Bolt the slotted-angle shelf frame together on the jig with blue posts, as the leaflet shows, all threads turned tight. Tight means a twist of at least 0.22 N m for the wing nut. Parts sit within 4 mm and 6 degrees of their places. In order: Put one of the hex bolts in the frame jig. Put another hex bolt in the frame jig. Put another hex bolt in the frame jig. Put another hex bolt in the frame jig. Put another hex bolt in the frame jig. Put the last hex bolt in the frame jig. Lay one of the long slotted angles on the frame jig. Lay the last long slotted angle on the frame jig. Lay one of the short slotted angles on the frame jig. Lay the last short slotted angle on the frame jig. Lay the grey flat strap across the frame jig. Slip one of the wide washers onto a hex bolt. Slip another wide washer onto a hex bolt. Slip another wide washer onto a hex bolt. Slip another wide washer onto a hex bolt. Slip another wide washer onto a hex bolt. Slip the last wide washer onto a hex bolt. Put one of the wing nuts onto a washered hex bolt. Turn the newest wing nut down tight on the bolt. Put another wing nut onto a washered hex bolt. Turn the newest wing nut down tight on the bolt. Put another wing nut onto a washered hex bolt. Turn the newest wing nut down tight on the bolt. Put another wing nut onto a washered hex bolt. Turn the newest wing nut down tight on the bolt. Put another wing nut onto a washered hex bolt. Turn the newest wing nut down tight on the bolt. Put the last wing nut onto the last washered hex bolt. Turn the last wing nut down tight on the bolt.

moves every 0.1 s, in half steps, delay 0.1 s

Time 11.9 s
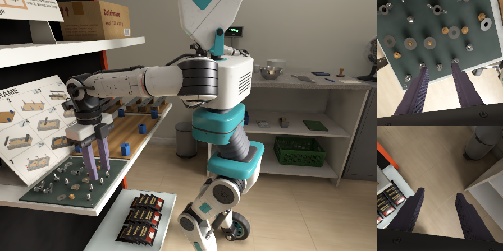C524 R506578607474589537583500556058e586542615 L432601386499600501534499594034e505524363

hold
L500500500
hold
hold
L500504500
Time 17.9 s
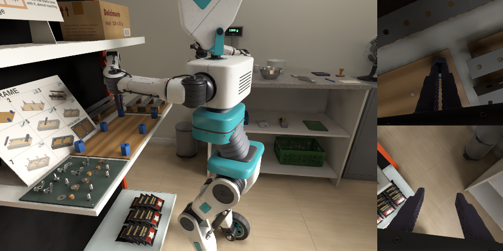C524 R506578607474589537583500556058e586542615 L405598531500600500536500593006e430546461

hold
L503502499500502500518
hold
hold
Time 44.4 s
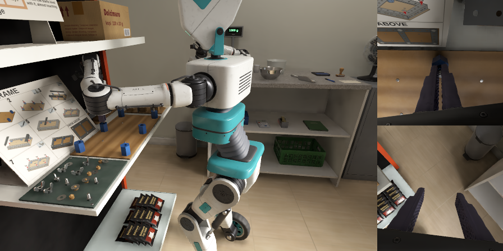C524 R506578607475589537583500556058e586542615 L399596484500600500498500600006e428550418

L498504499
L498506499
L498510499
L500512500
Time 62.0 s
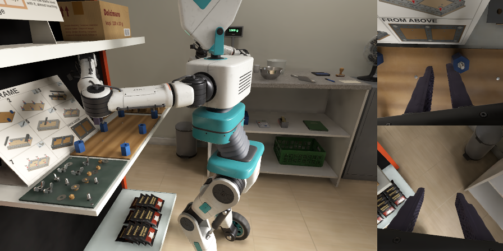C524 R506578607474589537583500556058e586542615 L399594470499600500497500600024e432549406

L508508397
L508508397
L508508397
L508510397
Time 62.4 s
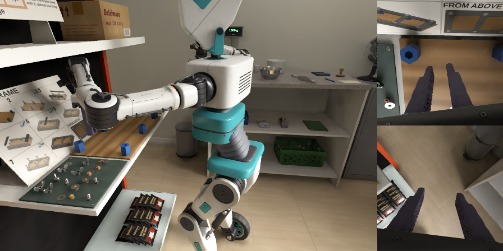C524 R506578607474589537583500556058e586542615 L401596447498600500498500600024e443550388

L508510397
L508508397
L508508397
L509510395
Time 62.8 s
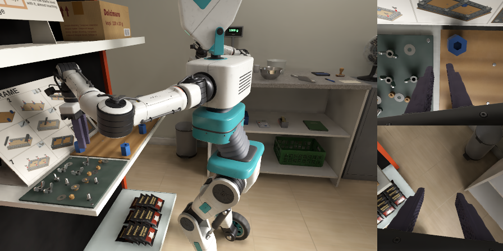C524 R506578607474589537583500556058e586542615 L403598425499600500498500600024e456549375

L509512395
L508512397
L507512399e552500472
L507510403
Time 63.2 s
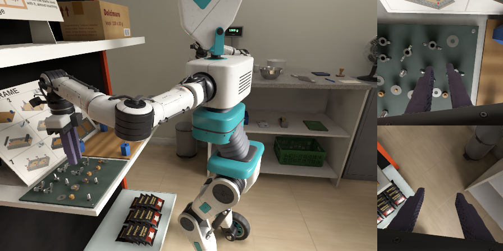C524 R506578607474589537583500556058e586542615 L405600402499600500498500600024e470547367

L505508427
L505506453
L502504479
hold
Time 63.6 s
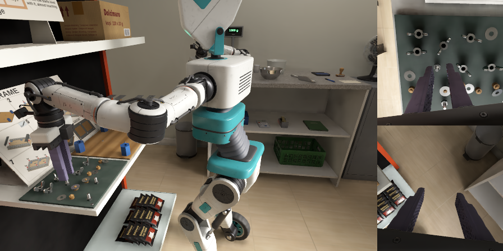C524 R506578607474589537583500556058e586542615 L406602386499600500498500600024e477547363

hold
hold
L499504502
L499510502
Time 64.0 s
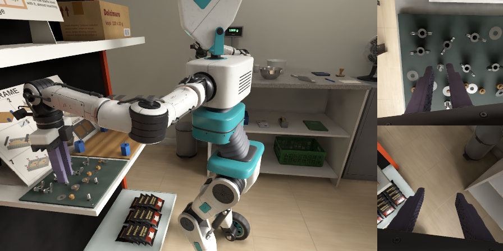C524 R506578607475589537583500556058e586542615 L406602385499600500497500600024e477547363

L499518502
L500520500
L498516499
L498510499
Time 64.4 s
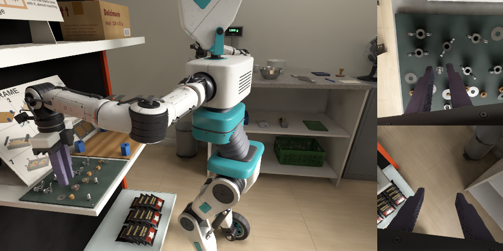C524 R506578607475589537583500556058e586542615 L406606385499600499498501600024e477547363

hold
hold
L500500500500500500476
hold
hold
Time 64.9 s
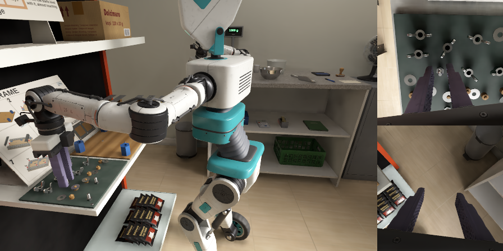C524 R506578607474589537583500556058e586542615 L405607385499600500497500600024e477547363

hold
hold
hold
L500496500
L502476501
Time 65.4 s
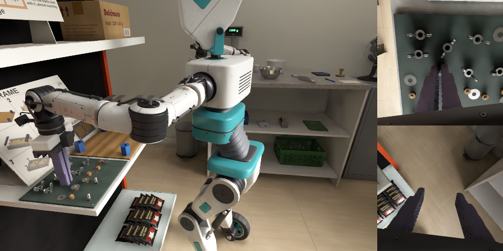C524 R506578607474589537583500556058e586542615 L405607385499600500497500600006e477547363

L503458504
L507468517
L515488534500498500500
L526496560
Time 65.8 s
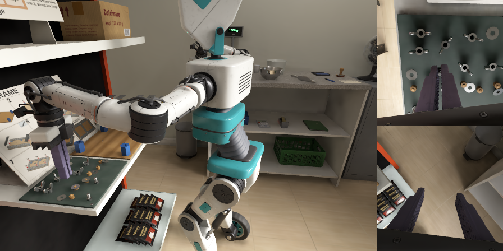C524 R506578607474589537583500556058e586542615 L406601387499600500497500600006e477547363

L537494583501496498500
L541494594501494498500
L541496598
L543496599503496499500
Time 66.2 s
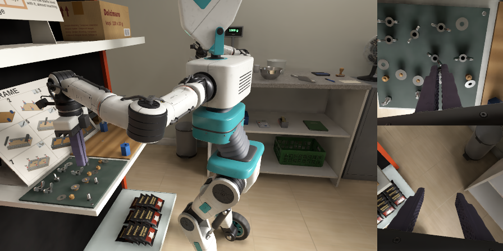C524 R506578607475589537583500556058e586542615 L413600403499600499494501600006e476547364

L544496597503494499500
L542496596
L542494596501496498500
L542494596501494498500
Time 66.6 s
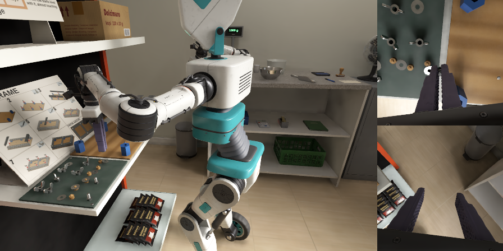C524 R506578607475589537583500556058e586542615 L423599424498600499491501600006e469547367

L542496596503494499500
L542496596503496499500
Re500502500 L542494596501496498500e428500560
L541494598500494500500e424494572
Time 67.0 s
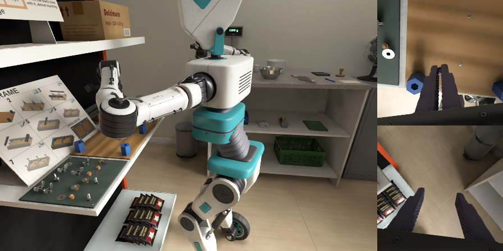C524 R506578607475589538583500556058e586542615 L432598445499600500488500599006e455549376

L541496598500494500500e427494580
L543498595501494498500
L539496588503496499500
L530496570503496499500
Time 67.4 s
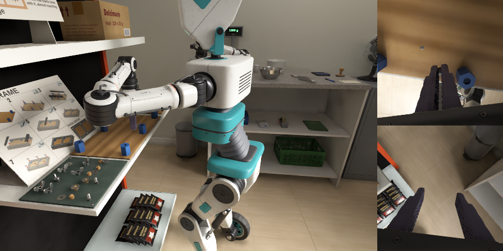C524 R506578607475589538583500556058e586542615 L441597466499600499483501599006e438548394

L520498545
L510500521
L502500505
hold
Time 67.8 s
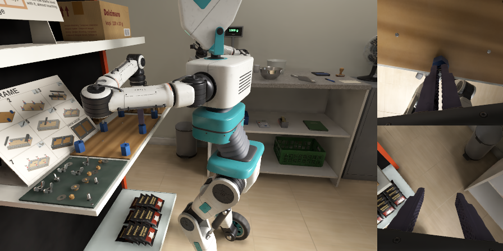C524 R506578607475589537583500556058e586542615 L446596477499600500482500598006e432548406

hold
L500502500
L498506499
L499510497
L501512498
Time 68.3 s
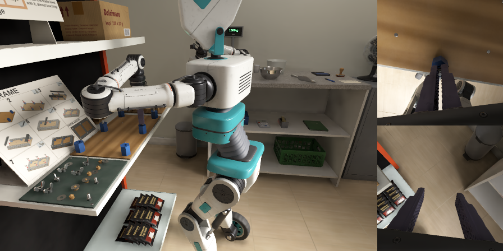C524 R506578607474589537583500556058e586542615 L446597477499600500482500598006e432548406

L500510500
L500506500
hold
L500504500
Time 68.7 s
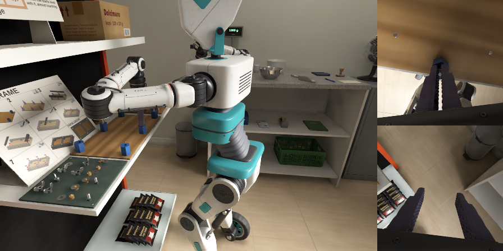C524 R506578607474589537583500556058e586542615 L446599477499600500482500598006e432549405

hold
hold
L500500500
hold
hold
hold
L500500500500500500518
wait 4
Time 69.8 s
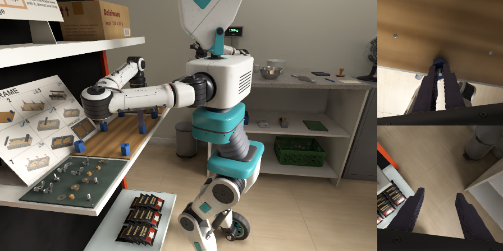C524 R506578607474589537583500556058e586542615 L446599477499600500482500598023e432549405

hold
L500494500
L500476500
L498466495
L495480478
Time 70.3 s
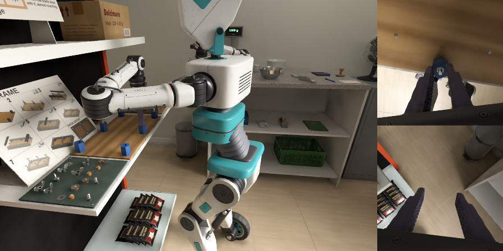C524 R506578607475589537583500556058e586542615 L446596477499600500482500598024e432548406

L491496451
L485504421
L480506401
L479506394
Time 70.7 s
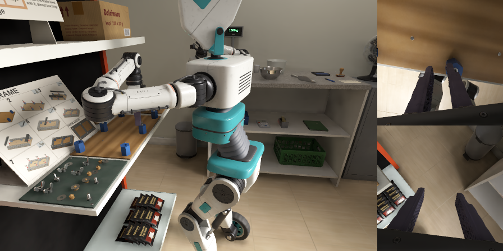C524 R506578607474589537583500556058e586542615 L443594467499600500482500598024e438548395

L479508394
L481508395
L479508394
L480508392
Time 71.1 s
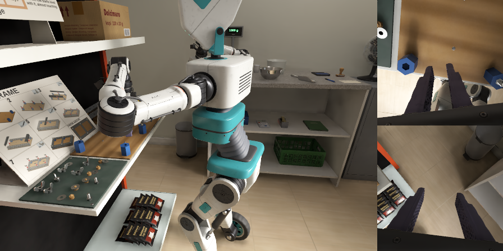C524 R506578607474589537583500557058e586542615 L439596444499600500482499598024e458548373

L480508392e597498452
L479510394e588500465
L476510395e579498474
L477512393e572500480
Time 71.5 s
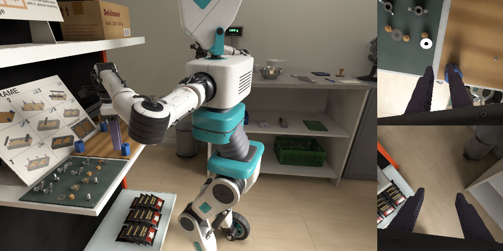C524 R506578607474589537583500556058e586542615 L434597420500600501482499598024e480547362

L479514394
L479516394
L482514406
L487510431
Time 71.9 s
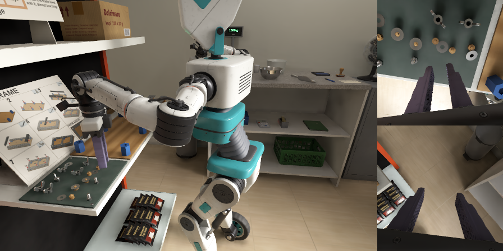C524 R506578607474589537583500556058e586542615 L430601397500600501482499598024e494547359

L491508460
L495504482
hold
hold
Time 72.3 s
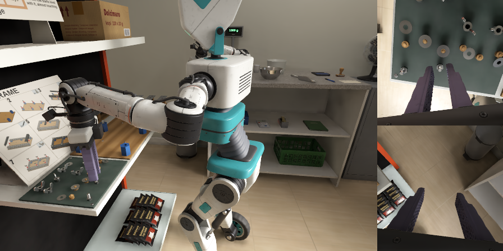C524 R506578607474589537583500556058e586542615 L428602386500600500482500598024e497546359

hold
hold
L500506500
L500512500
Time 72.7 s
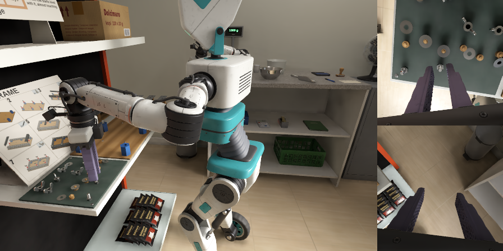C524 R506578607475589537583500556058e586542615 L428602386499600500482500598024e497546359

L499516502
L499520502e503506499
L500518500e503508499
L498510499
